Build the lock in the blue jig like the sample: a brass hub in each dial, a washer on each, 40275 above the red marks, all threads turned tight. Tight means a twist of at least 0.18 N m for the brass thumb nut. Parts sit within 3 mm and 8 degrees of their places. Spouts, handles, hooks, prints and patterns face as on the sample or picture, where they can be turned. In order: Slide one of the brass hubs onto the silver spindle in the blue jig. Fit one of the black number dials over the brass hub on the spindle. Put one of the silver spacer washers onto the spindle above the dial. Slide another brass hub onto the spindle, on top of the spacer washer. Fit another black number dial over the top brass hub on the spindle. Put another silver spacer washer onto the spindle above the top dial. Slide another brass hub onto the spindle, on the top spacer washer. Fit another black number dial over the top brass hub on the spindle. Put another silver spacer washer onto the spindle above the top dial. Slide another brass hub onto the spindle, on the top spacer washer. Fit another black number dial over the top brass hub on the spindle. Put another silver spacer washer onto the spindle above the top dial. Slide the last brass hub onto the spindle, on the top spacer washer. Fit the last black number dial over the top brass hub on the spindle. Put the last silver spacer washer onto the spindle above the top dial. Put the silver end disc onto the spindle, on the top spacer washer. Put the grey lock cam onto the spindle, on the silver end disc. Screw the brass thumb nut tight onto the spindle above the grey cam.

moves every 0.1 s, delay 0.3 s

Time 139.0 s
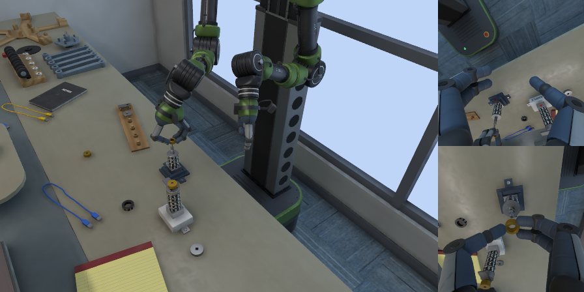C539 R463677470500600500585500553014t500484629i512516631m488515631e489639564 L522670465500600500504500400061t500539638i512461639m488462639e581645537

R499499503501500499500
R498499505502500498500
R497500506503500498500
R497502506503500498500
R498506505
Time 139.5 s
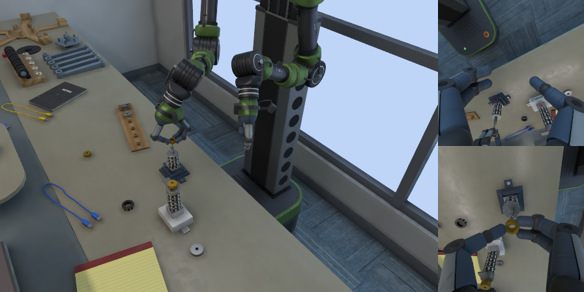C539 R463677471501600501585499553014t500484629i512516631m488515631e489639564 L522670465500600500504500400061t500539638i512461639m488462639e581645537

R499510503
R500515502
R500518502
R500520502
